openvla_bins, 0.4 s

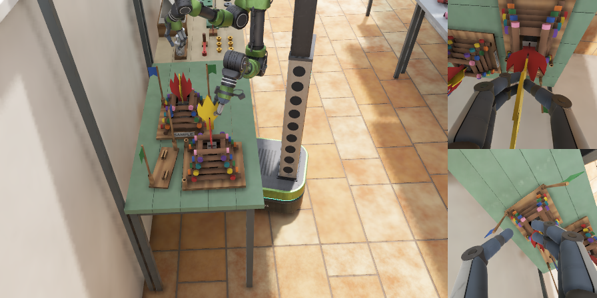R -236 -520 1939, 4 71 70, 88 31 -36, 30, tips 0 -24 146, 12 23 146, -12 23 147. L -33 -158 1636, -33 59 74, -2 78 -63, 0, tips 0 8 144, 12 -8 146, -12 -8 146. Base. Camera 2203, -4 -71 -71

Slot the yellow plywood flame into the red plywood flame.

128 128 128 128 128 128 61 128 128 128 128 128 128 128 128 128 129 148 149 128 128 128 0 128 128 128 128 128 128 128 128 128 128 128 128
